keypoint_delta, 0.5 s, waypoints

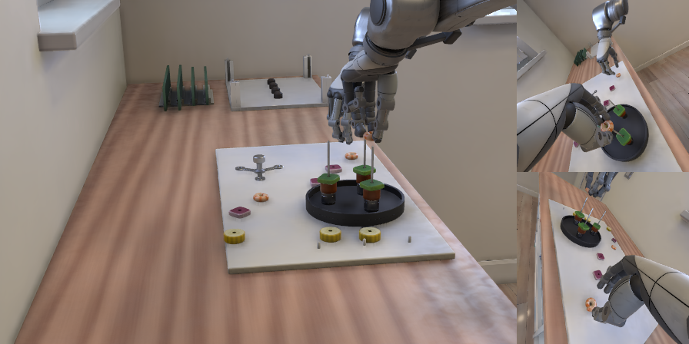R 182 407 1421, 0 100 0, -65 0 -76, 36, tips 14 25 134, 26 77 135, 7 77 135, -11 43 71. L 173 311 1105, 0 100 1, 33 1 -94, 20, tips 15 -31 134, 26 -67 135, 6 -68 135, -11 -47 60. Base. Camera 473, -1 32 95, 100 3 0

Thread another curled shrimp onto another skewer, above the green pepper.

R500500500504501503498501496t500500500i500500500m500500500r500500501 L500508503495500512505500484t498488497i499506498m500505498r500500500 B500500500
